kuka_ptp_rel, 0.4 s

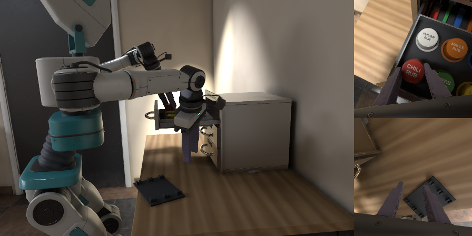R joints 106 88 -105 110 -73 79 67, 392 -371 140, 9 32 -94, -70 -65 -29, 45. L joints 107 8 -87 103 -94 101 -70, 436 -3 248, 39 12 -91, 30 -95 0, 51. Torso joints 291. Base. Camera 110 -1111 417, 30 93 -20, 95 -31 -4

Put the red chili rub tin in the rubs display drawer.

L: PTP_REL {A1 -0.49, A2 -0.11, A3 -0.38, A4 -0.20, A5 -0.59, A6 -0.35, A7 -0.08}
L: GRIP(44.7)
